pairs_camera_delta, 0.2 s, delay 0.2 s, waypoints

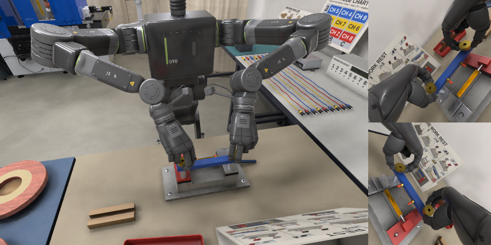R -5 115 610, 3 78 62, 58 49 -65, 24, tips 15 28 124, 24 67 124, 5 67 124, -10 43 56, -22 42 51. L 155 96 628, 5 77 64, 16 -64 75, 24, tips 15 -27 124, 23 -66 125, 6 -66 125, -10 -43 56, -22 -42 51. Base. Camera 638, -3 -77 -63

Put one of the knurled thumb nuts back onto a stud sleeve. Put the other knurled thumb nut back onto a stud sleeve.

R: position x=+2 y=+0 z=-1 rotation rx=+1.0 ry=+27.2 rz=+22.8 grip=-14 thumb thumb_x=+2 thumb_y=+18 thumb_z=-6 index index_x=-1 index_y=-7 index_z=-1 middle middle_x=+0 middle_y=-10 middle_z=-4 ring ring_x=+0 ring_y=-1 ring_z=+0 little little_x=+1 little_y=-1 little_z=+1 | L: position x=+0 y=+1 z=+0 rotation rx=+1.0 ry=+26.6 rz=+22.6 grip=-14 thumb thumb_x=+2 thumb_y=-18 thumb_z=-5 index index_x=+0 index_y=+9 index_z=-2 middle middle_x=+0 middle_y=+9 middle_z=-3 ring ring_x=+0 ring_y=+0 ring_z=+0 little little_x=+0 little_y=+0 little_z=+0 | base forward=+0 left=+0 turn_left=+0.0
